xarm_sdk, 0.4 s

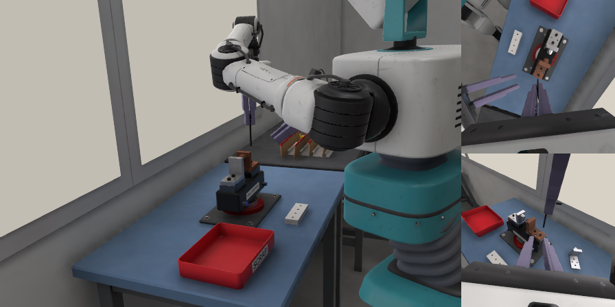R 488 -87 1049, 42 70 -57, 86 -51 0, 24. L 542 -29 1104, 3 -2 -100, 55 83 0, 4. Base. Camera -344 812 1355, 73 -63 -27, -66 -75 -6
right.set_servo_cartesian([488.0, -87.2, 1048.9, -179.9, -55.0, 59.3])
right.set_gripper_position(163)
left.set_servo_cartesian([541.7, -29.0, 1104.2, 179.9, 1.9, 146.6])
left.set_gripper_position(28)
base.move(0.0, 0.0, 0.0)

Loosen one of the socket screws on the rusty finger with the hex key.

right.set_servo_cartesian([487.9, -87.1, 1049.0, -179.9, -55.0, 59.3])
left.set_servo_cartesian([542.3, -26.4, 1083.4, 180.2, 0.1, 145.1])
left.set_gripper_position(3)
